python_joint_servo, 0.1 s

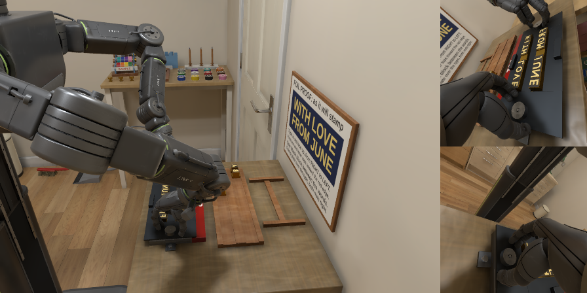R joints 87 40 -126 87 132 -67 -123, 403 -192 33, -3 2 -100, -85 52 4, 46, tips 12 10 104, 20 68 106, 5 69 105, -8 34 55, -18 33 50. L joints 84 37 -127 119 17 -37 75, 405 48 34, 2 -3 -100, -66 75 -3, 46, tips 13 -10 104, 20 -68 105, 5 -68 105, -8 -33 55, -18 -33 50. Torso joints 856. Base. Camera 462 -766 555, 9 88 -47, 99 -11 0
right.servo_j([1.518, 0.693, -2.195, 1.521, 2.297, -1.172, -2.138])
right.gripper.move(0.046)
right.move_thumb(0.012, 0.010, 0.104)
right.move_index(0.020, 0.068, 0.106)
right.move_middle(0.005, 0.069, 0.105)
right.move_ring(-0.008, 0.034, 0.055)
right.move_little(-0.018, 0.033, 0.050)
left.servo_j([1.464, 0.646, -2.213, 2.084, 0.298, -0.649, 1.314])
left.gripper.move(0.046)
left.move_thumb(0.013, -0.010, 0.104)
left.move_index(0.020, -0.068, 0.105)
left.move_middle(0.005, -0.068, 0.105)
left.move_ring(-0.008, -0.033, 0.055)
left.move_little(-0.018, -0.033, 0.050)
torso.move(0.856)
base.move(0.000, 0.000, 0.000)

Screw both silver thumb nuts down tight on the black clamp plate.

right.servo_j([1.532, 0.701, -2.192, 1.535, 2.297, -1.179, -2.129])
right.gripper.move(0.047)
right.move_ring(-0.008, 0.034, 0.056)
right.move_little(-0.018, 0.034, 0.049)
left.servo_j([1.482, 0.647, -2.217, 2.097, 0.309, -0.652, 1.316])
left.move_thumb(0.013, -0.009, 0.104)
left.move_index(0.021, -0.068, 0.105)
left.move_middle(0.006, -0.069, 0.105)
